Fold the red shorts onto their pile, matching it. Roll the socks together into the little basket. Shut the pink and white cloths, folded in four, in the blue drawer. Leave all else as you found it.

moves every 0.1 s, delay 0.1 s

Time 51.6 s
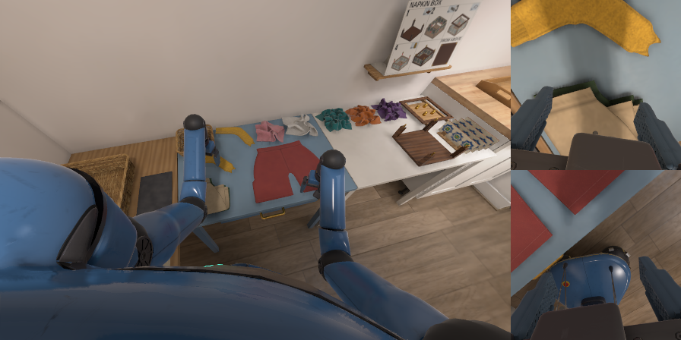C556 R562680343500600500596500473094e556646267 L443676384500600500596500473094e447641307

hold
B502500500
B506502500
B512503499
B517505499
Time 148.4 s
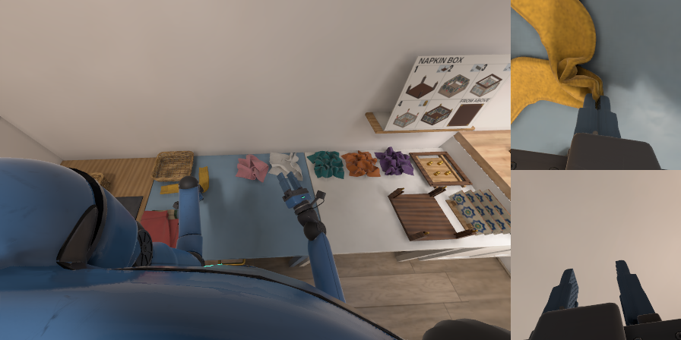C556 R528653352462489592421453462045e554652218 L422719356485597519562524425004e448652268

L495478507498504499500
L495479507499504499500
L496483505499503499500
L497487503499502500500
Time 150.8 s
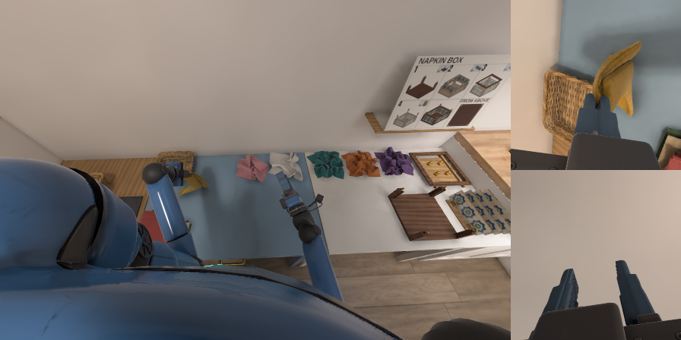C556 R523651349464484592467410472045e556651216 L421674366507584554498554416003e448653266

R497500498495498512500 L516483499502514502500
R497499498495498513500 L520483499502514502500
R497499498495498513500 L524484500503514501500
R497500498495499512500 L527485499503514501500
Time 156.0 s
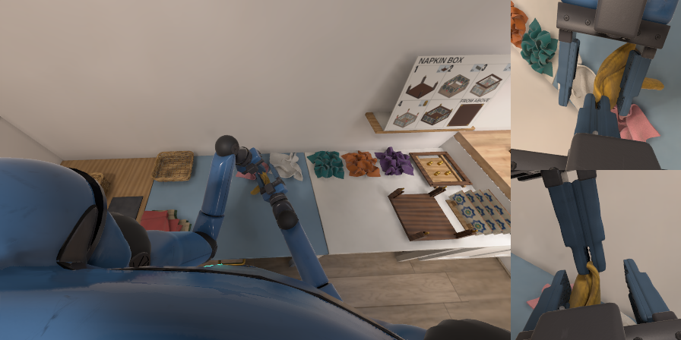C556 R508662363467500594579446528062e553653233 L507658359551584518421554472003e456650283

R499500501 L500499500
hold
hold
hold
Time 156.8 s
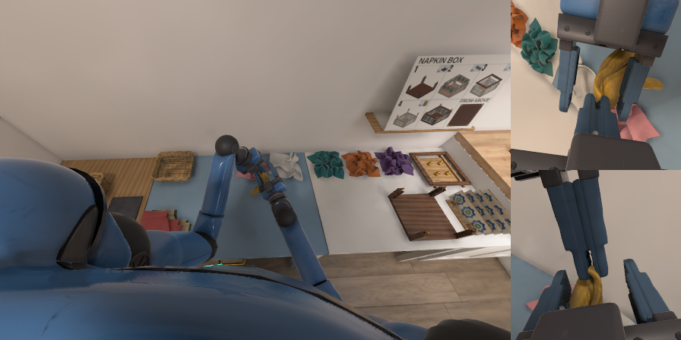C556 R507662365467500594579446528062e553653234 L507658359551584518421554472003e456650283

hold
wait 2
R500500500500500500469
hold
hold
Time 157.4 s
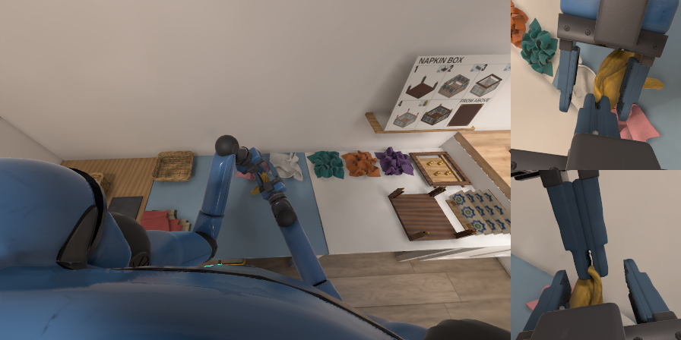C556 R507662365467500594579446528062e553653234 L507658359551584518421554472003e456650283

R500499500
hold
hold
R500500500500500500469
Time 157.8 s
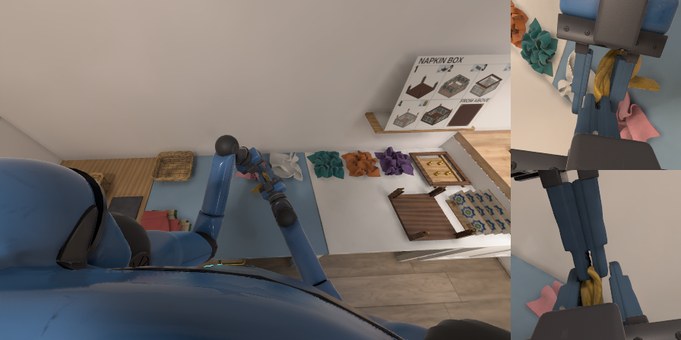C556 R507662365467500594579446528031e553653234 L507658359551584518421554472003e456650283

hold
hold
hold
hold
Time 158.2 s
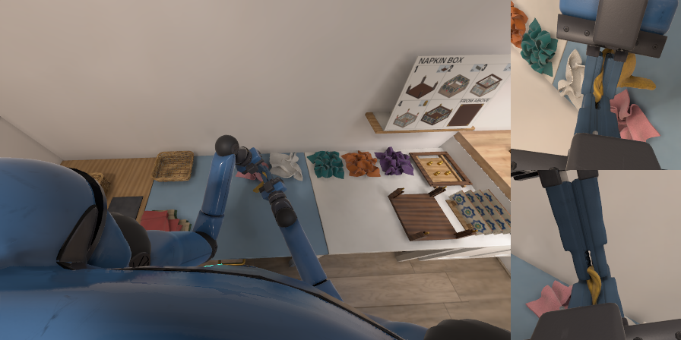C556 R507662365467500594579446528008e553653234 L507658359551584518421554472003e456650283

hold
hold
hold
hold
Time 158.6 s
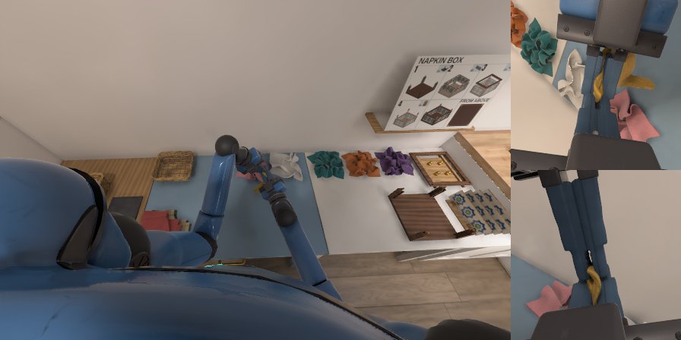C556 R507662365467500594579446528008e553653234 L507658359551584518421554472003e456650283

hold
hold
hold
hold
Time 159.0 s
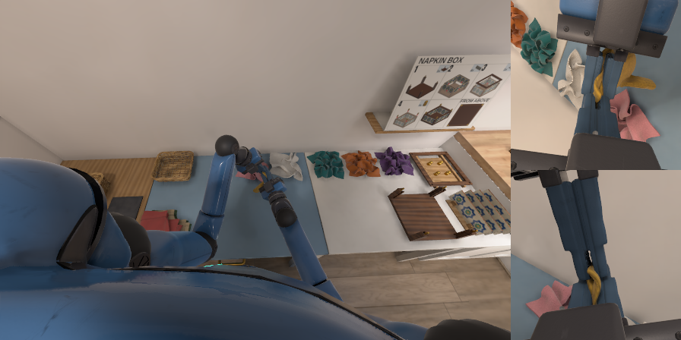C556 R507662365467500594579446528008e553653234 L507658359551584518421554472003e456650283

hold
hold
hold
hold
hold
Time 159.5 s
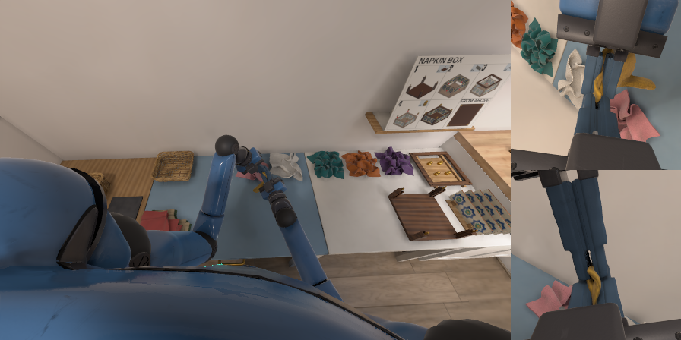C556 R507662365467500594579446528008e553653234 L507658359551584518421554472003e456650283

hold
hold
hold
hold
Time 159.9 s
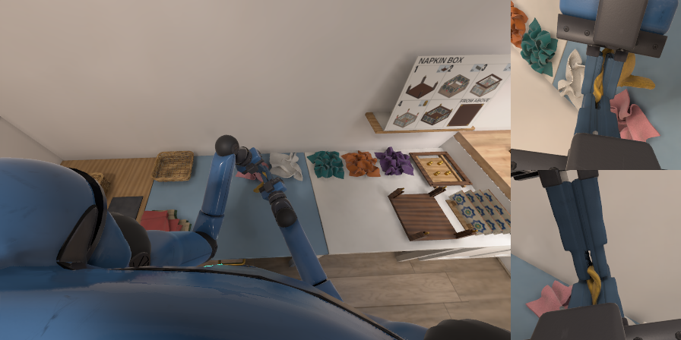C556 R507662365467500594579446528008e553653234 L507658359551584518421554472003e456650283

hold
hold
hold
hold
hold
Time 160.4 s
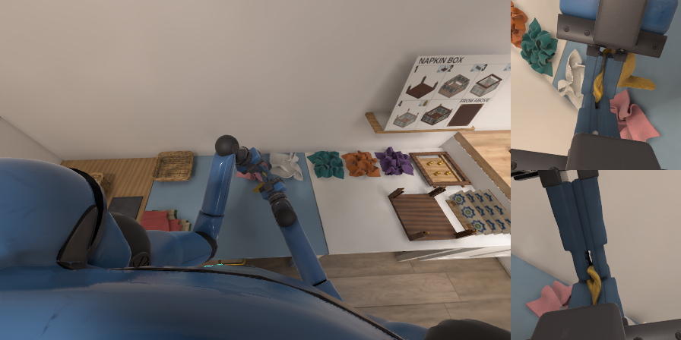C556 R507662365467500594579446528008e553653234 L507658359551584518421554472003e456650283

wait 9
L500500500500500500510
L500499500500500500506
hold
hold
hold
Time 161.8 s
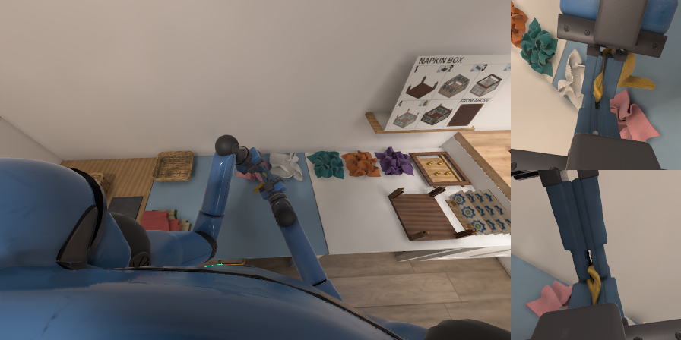C556 R507662365467500594579446528008e553653234 L507658359551584518421554472008e456650283

hold
L500500500500500500510
hold
L499499499
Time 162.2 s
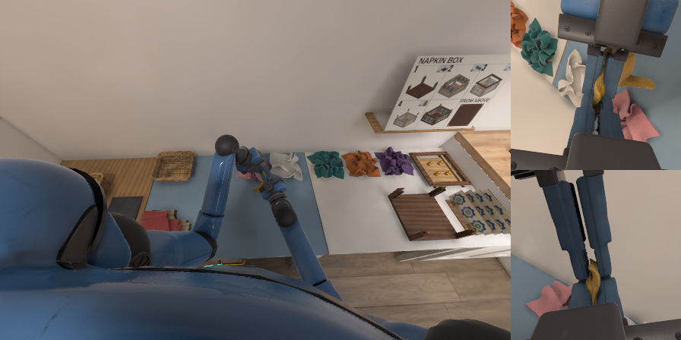C556 R507662365467500594579446528008e553653234 L507658359551584518421554472009e456650283

hold
L500499500500500500509
L500499500
L499498499500500500504
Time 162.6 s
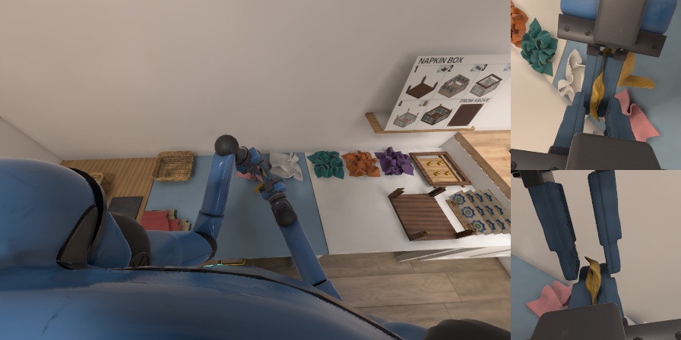C556 R507662365467500594579446528008e553653234 L507658359551584518421554472028e456650283

L498497499
L498497499
L498497499
L497498499
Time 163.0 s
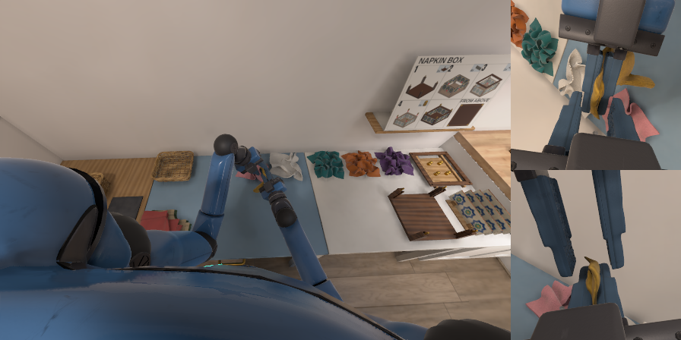C556 R507662365467500594579446528008e553653234 L506657359551584518421554472032e456650283

L495501498
L493504497500500500508
L491506496
L489507496
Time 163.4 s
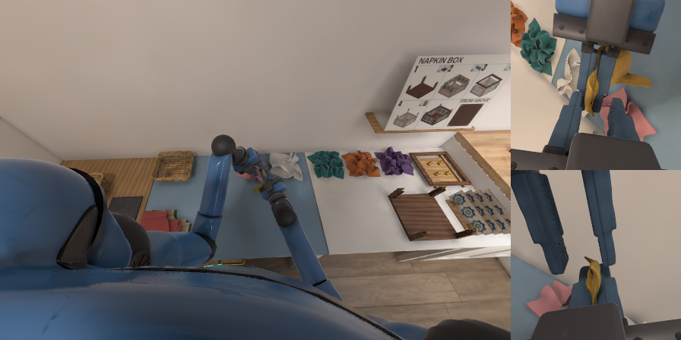C556 R507662365467500594579446528008e553653234 L504657358551584518421554472032e455650282

L490506496
L491503498501500499509
L492499499501500498500
L493495501501500497509
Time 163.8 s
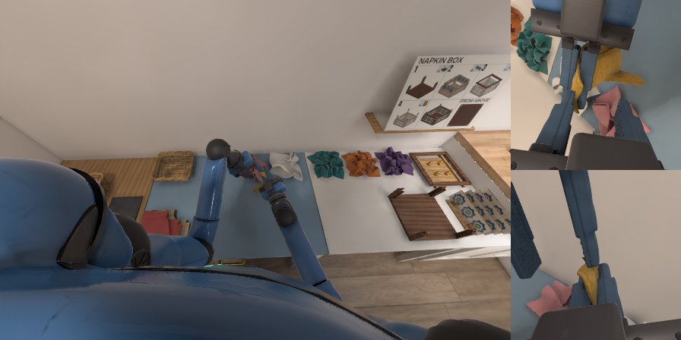C556 R507662365467500594579446528008e553653234 L500660357552583518421555473049e453651279

L494492502502500495500
L495489503502500494509
L495487504502500493500
L495487504503500492509
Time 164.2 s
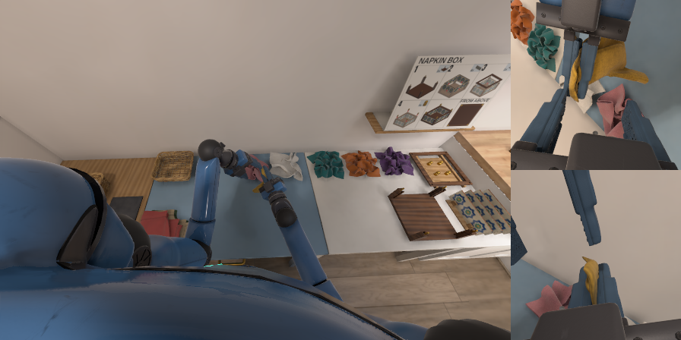C556 R507662365467500594579446528008e553653234 L497656357557579520425561474067e452651278

L496487504503500492500
L497488503503500493509
L498491502502500494500
L498494501501500496500
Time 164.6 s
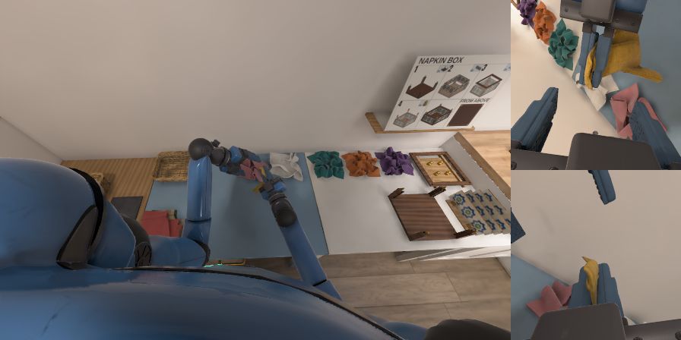C556 R507662365467500594579446528008e553653234 L495650359567570524434571477085e451651278

hold
hold
hold
hold
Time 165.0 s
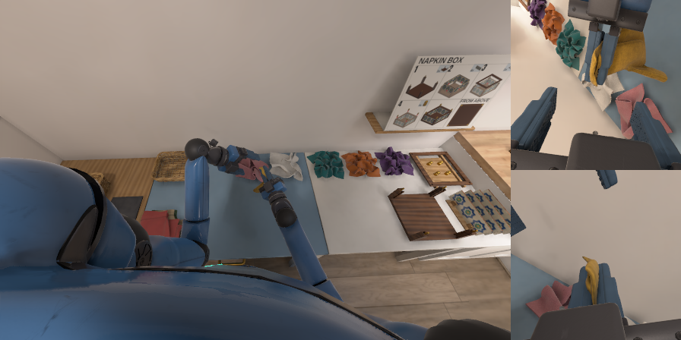C556 R507662365467500594579446528008e553653234 L494649359569569524435573477085e450651278

hold
R500500499506500481500
R500500499513500463500
R500499500515500458500
R500499500515500457500
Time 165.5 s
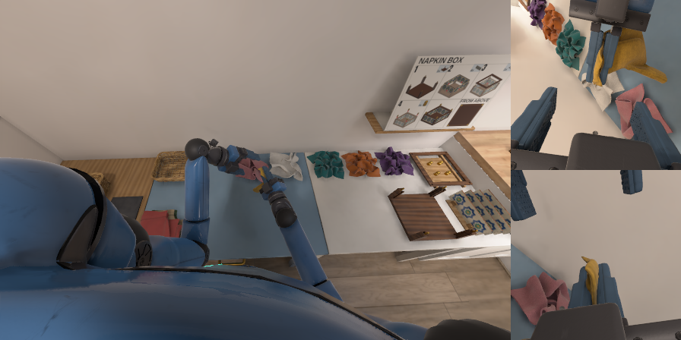C556 R507662364467500594561424522008e553653234 L494649359569569524435573477085e450651278

R500499500516500457500
R500500500515500458500
R501500500515500458500
R500499500516500457500
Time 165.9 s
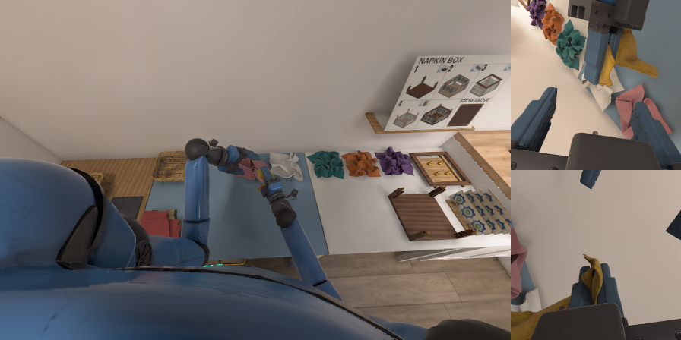C556 R507662365467500594492400498008e553653234 L494649359569569524435573477085e450651278

R500500500515500457500
R500500500515500457500
R500499500515500458500
R500499500515500458500
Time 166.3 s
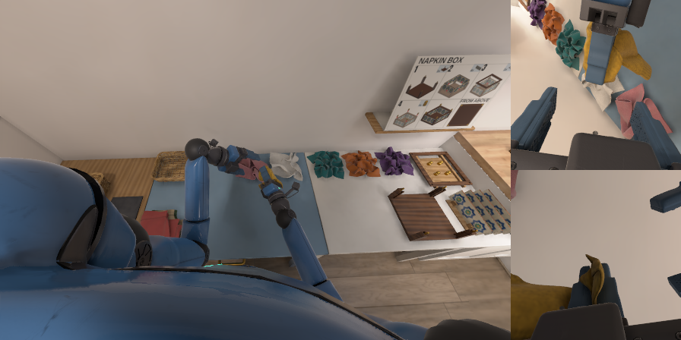C556 R507662365467500594439423479008e553653234 L494649359569569524435573477085e450651278

R500499500515500458500
R500500500515500458500
R500500500515499457500
R500499499515499457500
